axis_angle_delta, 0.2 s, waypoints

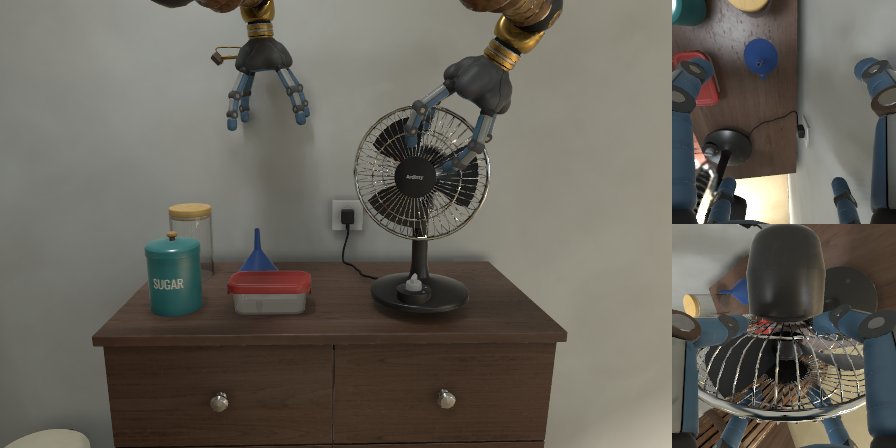R 830 -228 345, -11 55 -83, -43 -78 -46, 112, tips 0 -66 178, 62 -6 178, -5 65 178, -63 8 178. L 783 209 393, 13 0 -99, 4 100 0, 195, tips 0 110 179, 110 0 179, 0 -110 179, -110 0 179. Camera 5 -732 413, 71 66 -23, 68 -73 1

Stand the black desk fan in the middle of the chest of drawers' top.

right position: 0.0 0.0 0.7; rotation: 0.91 -0.42 0.06 1.6; gripper: 9.7; thumb: 0.0 2.2 -0.5; index: -3.2 0.7 -0.9; middle: 0.5 -3.7 -1.0; ring: 3.5 -0.9 -1.1
left position: -0.1 0.1 0.0; rotation: -0.69 -0.60 0.40 0.1
